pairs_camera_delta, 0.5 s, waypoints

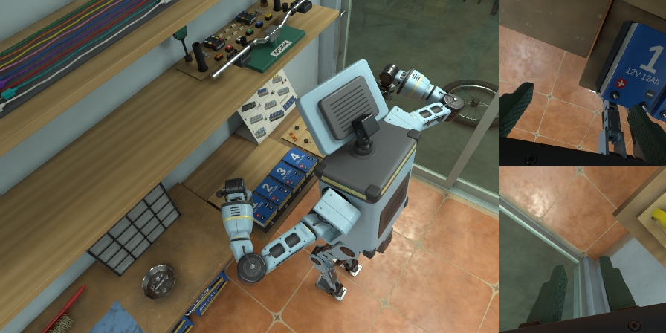R 688 -350 1792, 9 46 88, -95 29 -6, 36. L -25 203 1424, 14 60 79, 52 -73 45, 104. Base. Camera 1474, -14 -60 -79

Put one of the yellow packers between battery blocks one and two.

R: position x=+0 y=+0 z=+0 | L: position x=+0 y=+0 z=+0 rotation rx=+0.0 ry=+0.0 rz=+0.0 | base forward=-15 left=+2 turn_left=+3.1
